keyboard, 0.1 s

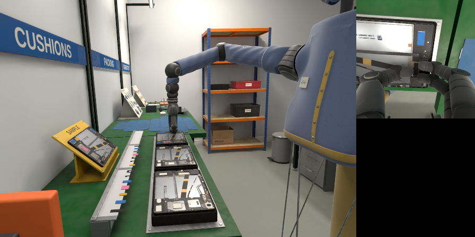R -35 325 1300, 0 100 1, -7 -1 100, 9, tips 0 -17 158, 15 15 159, -15 15 159. Base. Camera 1163, -1 18 98, 100 3 0

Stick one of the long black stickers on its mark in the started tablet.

> a1 r1 z2 index 0 1 1
